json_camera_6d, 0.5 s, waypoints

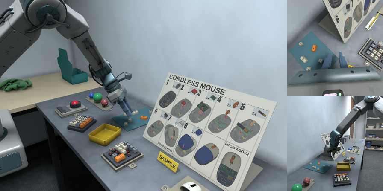R -63 73 907, 50 82 27, -11 37 -92, 23. Camera 505, -1 -93 -38
{"arm": {"position": [-0.063, 0.073, 0.907], "rotation": [0.857, -0.434, -0.276, -0.110, 0.369, -0.923], "gripper": 0.023}}

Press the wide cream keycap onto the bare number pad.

{"arm": {"position": [-0.049, 0.045, 1.020], "rotation": [0.778, -0.607, 0.163, 0.437, 0.337, -0.834], "gripper": 0.023}}
